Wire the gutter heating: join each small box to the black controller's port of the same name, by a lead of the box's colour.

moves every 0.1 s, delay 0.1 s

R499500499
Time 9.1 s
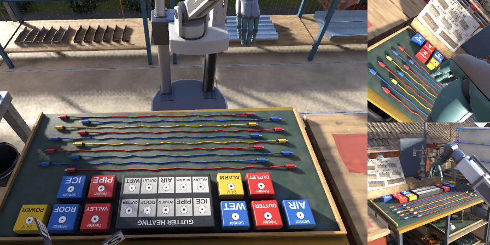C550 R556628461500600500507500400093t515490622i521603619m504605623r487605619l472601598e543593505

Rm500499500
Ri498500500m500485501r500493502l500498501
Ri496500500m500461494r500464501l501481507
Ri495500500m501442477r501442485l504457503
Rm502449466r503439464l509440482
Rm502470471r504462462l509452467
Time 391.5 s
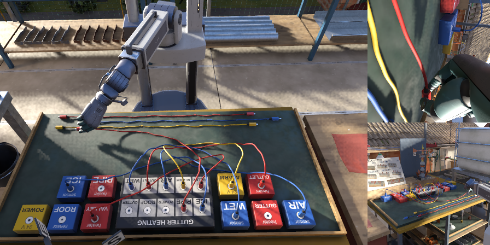C550 R400696411422563500502503400000t514542621i516565622m507533571r492529564l483531556e443660461

R511456492500505485500
R510454489499506480500t502515494i502484496l500500501
R510456486498507477500t502518491i502480494
R511462483498508475500t503522489i503477492
R512470481497508474500t504525487i504474491l501500501
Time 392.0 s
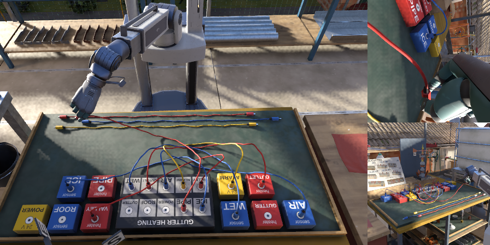C550 R407674406448585506492502400000t514542621i516565622m507533571r492529564l483531556e438632452

R512479480496508475500t505528484i505471488
R512485478495508475500t505531482i502467486
R512491476495508475500t508527485i498471488
R512494474494508475500t511529483i502470487
R511497472493509475500t512530482i503468486
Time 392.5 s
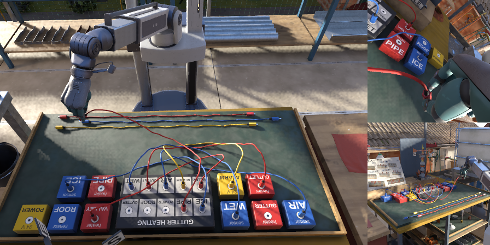C550 R416665394494600504478502403000t510543621i518564622m507533570r492529564l483531556e428621441

R510500469492509476500
R509502465491509476500
R508503462490509477500
R505506455489509478500
R502512449489509479500
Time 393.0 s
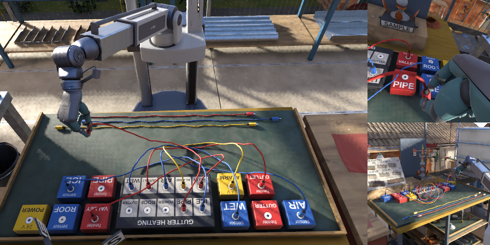C550 R424665374537592486462501407000t514542622i517564622m507533570r492529564l483531556e420627429

R499522449490508485500
R498532454493507490500
R498538470496504495500
R499539485497502499500
R499532495
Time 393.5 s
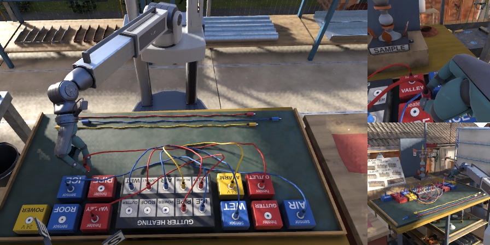C550 R424679352554579471453500412000t514542622i517564622m507533570r492529564l483531556e416646415

R500522499
R500511500500500500500t508528484i504472489
R500504500t507521490i502480494m500499499l501500500
Rt505513494i501489497r500500498
Rt501513494
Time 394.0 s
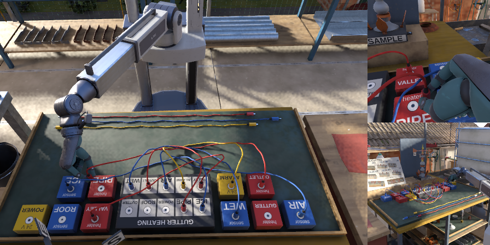C550 R424687351554579470452499412000t518541622i516564622m507533570r492529564l483531556e416652415

Ri501488497r500500499
Rt499512495
hold
hold
hold
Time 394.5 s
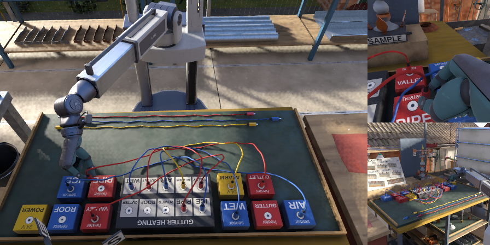C550 R424687351554579470452499412000t517541622i515565622m507532570r492529563l483531556e416652415

hold
R508503496499500501500
R516506492498500502500
R517508491498500502500t499513495i502487497l501500501
R513510493498500502500t500516492i502488497
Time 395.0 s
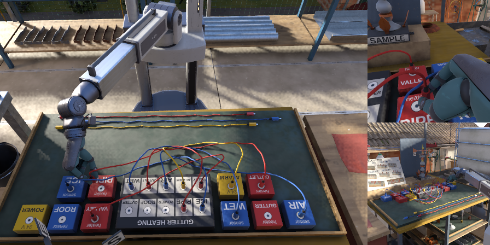C550 R428689349552579468452497412000t517541622i515565622m507532570r492529563l483531556e421654414

R506509496
R502507499
R500505499
R500504499
R500503500
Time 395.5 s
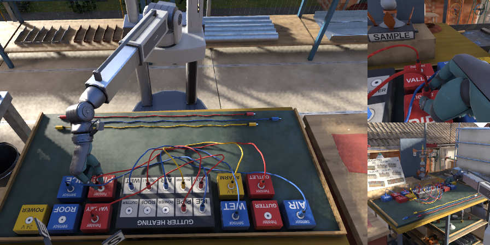C550 R431693348551579467452495412000t516543621i516566622m507532570r492529564l483531556e423658413

R500503500
R500502500
hold
hold
R501502500499500504500t501513495i502488498
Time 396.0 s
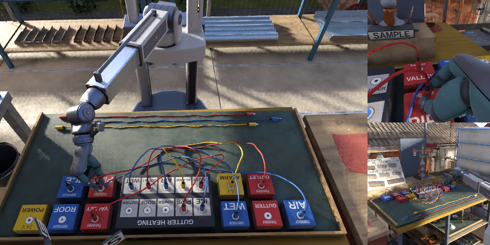C550 R431694348551579467452495412000t516543621i516566622m507532570r492529564l483531556e423658413

R502504500498500507500t500510496i501490498
R502504500500500506500t500509497i501492499
R501504499502501505500t500510496i501491498
R501503499504501507500t500511496i501489498
R502503498507501511500t500512495i501488497
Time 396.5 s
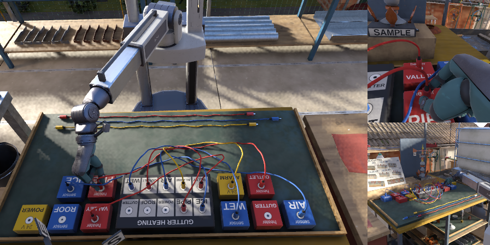C550 R431695348543584467452490413000t517543621i516567623m507532570r492529564l483531556e427658414

R502502498509501513500t500513494i502487497
R502502498509502514500t500514494i502486497
R502502498508502514500
R502501498508501513500
R500502498505501508500
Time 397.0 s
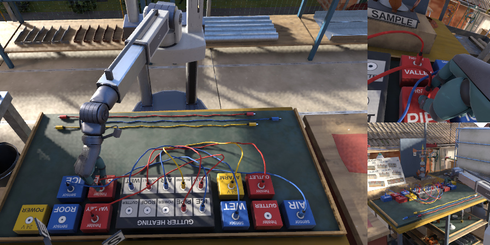C550 R432695348520596479453490412000t518544621i516567623m507532570r492529564l483531556e437652408

R499502499t499513494
R499502500501500501500
hold
R499502499500500499500t500516492i502482496m500500501l500500502
R497502499499500495500t502527484i505470489m500500502r500501500
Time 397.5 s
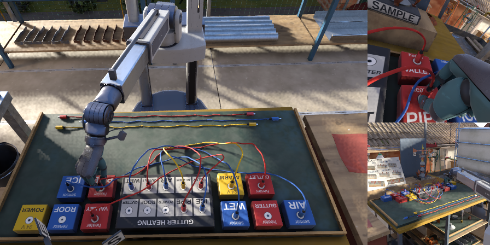C550 R432695348516597481453491412000t518544621i516567623m507532570r492529564l483531556e438651407

R496503500498500492500t504533478i507463484m500500501
R497505500499500494500t504534478l501500501
R498506500501500497500m500500499
R499508500502500498500r499500498l501500500
R499509499502501499500
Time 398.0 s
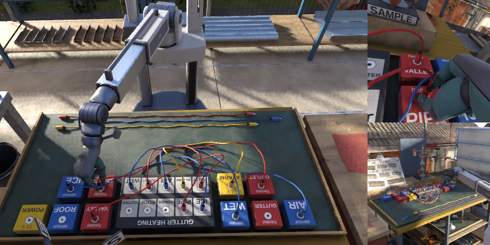C550 R431695348524595480452494412000t519544621i515566622m507533571r492529564l483531557e434652408

R499509499502502499500
R500509500503503499500
R501510500502509499500
R501510499502515499500
R502510499502517500500
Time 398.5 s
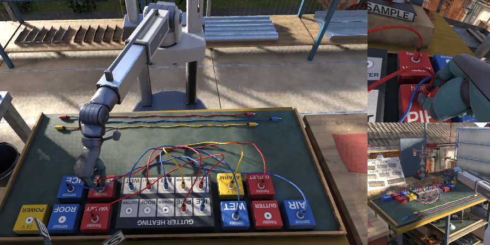C550 R431696348524595479443496418000t520545620i515566622m507533570r492529564l483531557e438653407

R502511499502518500500
R502511499502518500500
R501511499502517500500
R500511499501511499500
R500511499
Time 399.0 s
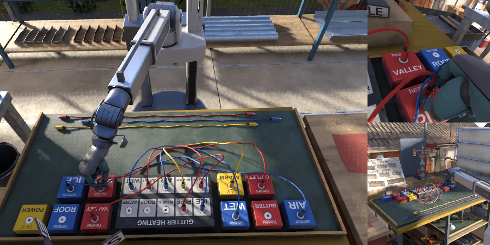C550 R432696348516595472421496439000t518545620i516567623m507533570r492529564l483531557e447653405

R500511499502501500500
hold
hold
R499506499
R499502499
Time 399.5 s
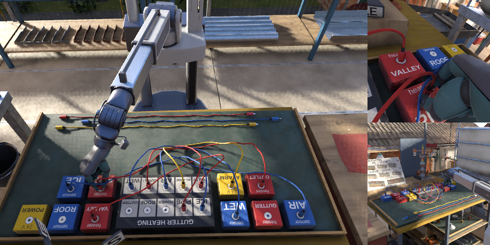C550 R432696348516595472420495440000t518545620i516567623m507533570r492529564l483531557e447653405

R499500499
R500499499
hold
R499499500
Rt502527484i505470489l501500500
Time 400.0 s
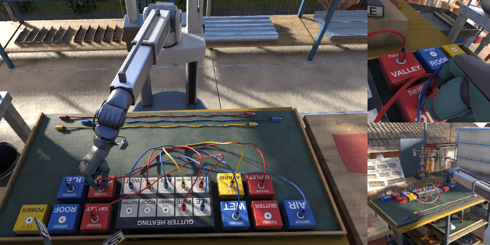C550 R432696348516595473420497440000t517545621i515566622m507533570r492529564l483531557e447652405

Rt501520490i504478494m500499499r500500498
Rt501521489i503476493r500500499
R500500500t500514492i501481495m500500503r500500502l500500502
Rt498498499i500491499m500501505r499501507l500500509
Rt498487501i500499500m499503514r499502512l500501511
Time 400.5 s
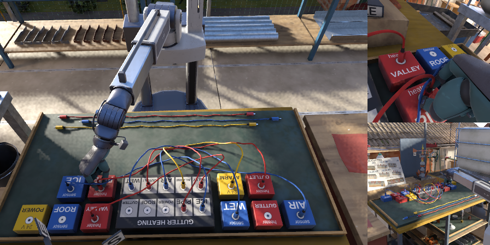C550 R432696348516595473420497440000t517543621i515566623m507532571r492529565l483531557e447652405

R500501500t498485501m499502509l500501508
Rt498487501r500502507
Rt499494500i500499500m500501503r500501503l500501502
Rt500499500m500501503l500501504
Rm500501503
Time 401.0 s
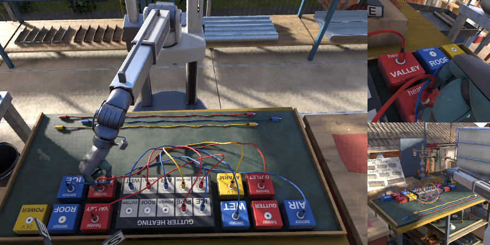C550 R432696348516595473420497440008t515529622i515567623m506535584r491532578l482532569e447652405

Ri500498500m500501503
R499498501m500501503
R496489506
R491478513i500497499
R487467520
R485460523501499500500i500499500
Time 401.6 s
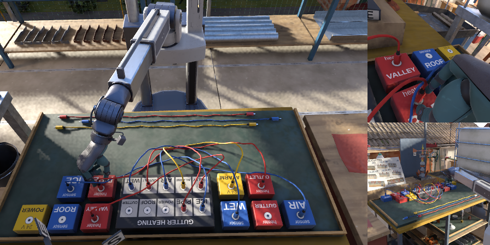C550 R429689352516595473420497440007t515529622i515565622m506536587r491532578l482532570e444644410

R491455523502495501500i500501500
R501453521503489502500
R519463512504482503500i500501500
R534476502506476505500
R541484497506474507500
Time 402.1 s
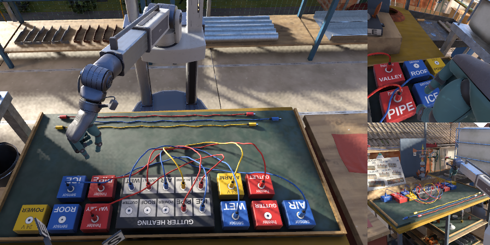C550 R432667362517597482435497424007t515529622i515566623m506536587r491532578l482532570e444625417

R541487497505473507500
R539489499504473507500
R538491500504473507500
R537492501503473507500
R537494502502473507500
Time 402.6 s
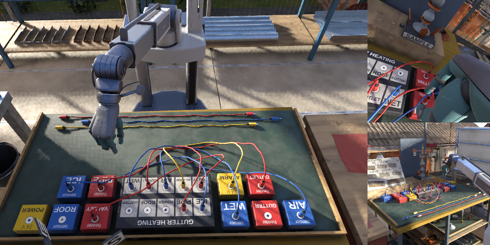C550 R453660362507600497480499402007t515529622i515566623m506536587r491532578l482532570e455618415

R535496502501474508500
R535497502500473508500
R535498503499473508500
R534499503499473508500
R533499503498474507500
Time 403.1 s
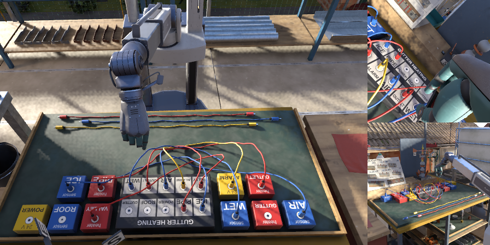C550 R473658364492600497531500405007t515529622i515566623m506536587r491532578l482532570e466615414

R533499503497473507500
R534500504496473507500
R534500504495473506500
R534501505494473505500
R534501505494474505500
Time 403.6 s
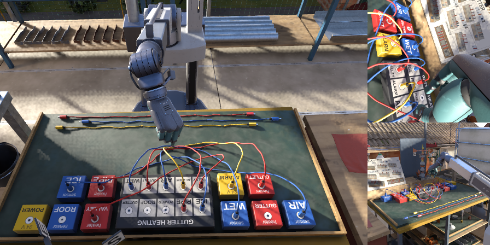C550 R491658366484597483574501433007t515529622i515566623m506536587r491532578l482532570e476616414

R535501506494474505500
R535500507493473504500
R536501509493473503500
R536501510492473502500
R537501512492473501500
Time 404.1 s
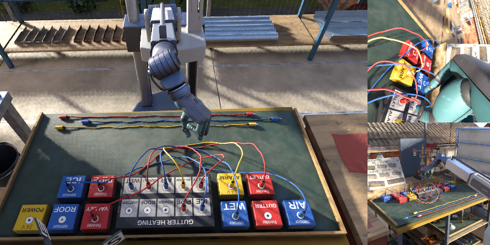C550 R512658370490592463598502478007t515529622i515566623m506536587r491532578l482532570e487617415

R536502514492474500500
R536503516492474499500
R536503518492473499500
R536504520492473498500
R535506522493473497500
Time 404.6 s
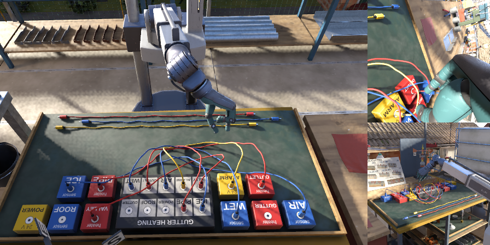C550 R533659379513585448596502528007t515529622i515566623m506536587r491532578l482532570e497621417

R534509524493473496500
R533511526493473496500
R531514529494473495500
R529518532495473494500
R526523534495473494500
